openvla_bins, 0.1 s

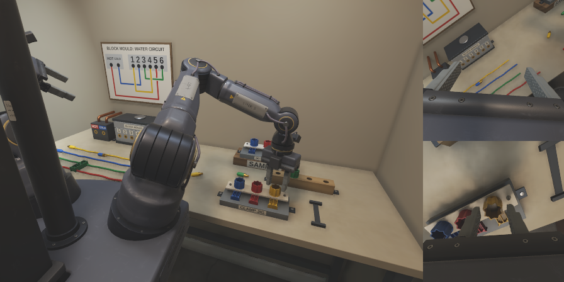R 218 144 744, -2 92 38, 75 27 -61, 44. L -480 -178 735, 50 28 82, 55 63 -55, 110. Base. Camera 491, 2 -92 -38

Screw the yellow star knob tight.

123 114 118 128 128 128 103 128 128 128 128 128 128 255 128 128 128
